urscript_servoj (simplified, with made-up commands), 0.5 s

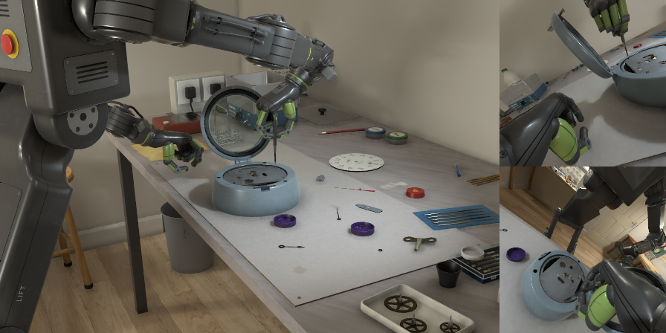R joints 72 12 -82 31 109 -106 -131, 503 -147 128, -9 5 -99, -87 48 10, 0, tips 18 36 106, 19 54 107, 7 45 62, -10 43 56, -22 42 50. L joints 44 43 -92 103 -17 -37 97, 450 78 26, 22 -29 -93, -91 29 -31, 3, tips 17 -34 107, 18 -60 107, 6 -43 74, -10 -40 66, -21 -39 59. Torso joints 471. Base. Camera -620 -997 554, 73 60 -33, 62 -78 -4
right: servoj([1.2589, 0.2169, -1.4296, 0.5411, 1.9059, -1.8535, -2.2929])
right: rq_move(255)
right: set_thumb([0.018, 0.036, 0.106])
right: set_index([0.019, 0.054, 0.107])
right: set_middle([0.007, 0.045, 0.062])
right: set_ring([-0.010, 0.043, 0.056])
right: set_little([-0.022, 0.042, 0.050])
left: servoj([0.7675, 0.7557, -1.6119, 1.8018, -0.2933, -0.6451, 1.7013])
left: rq_move(248)
left: set_thumb([0.017, -0.034, 0.107])
left: set_index([0.018, -0.060, 0.107])
left: set_middle([0.006, -0.043, 0.074])
left: set_ring([-0.010, -0.040, 0.066])
left: set_little([-0.021, -0.039, 0.059])
set_torso([0.471])
set_base([0.000, 0.000, 0.0000])

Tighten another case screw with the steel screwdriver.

right: servoj([1.2514, 0.2202, -1.4286, 0.5467, 1.9032, -1.8478, -2.2949])
right: set_thumb([0.019, 0.041, 0.103])
right: set_index([0.020, 0.049, 0.104])
right: set_middle([0.007, 0.045, 0.063])
right: set_ring([-0.010, 0.043, 0.057])
right: set_little([-0.022, 0.042, 0.051])
left: rq_move(247)
left: set_middle([0.006, -0.043, 0.073])
set_base([0.000, 0.000, -0.0002])
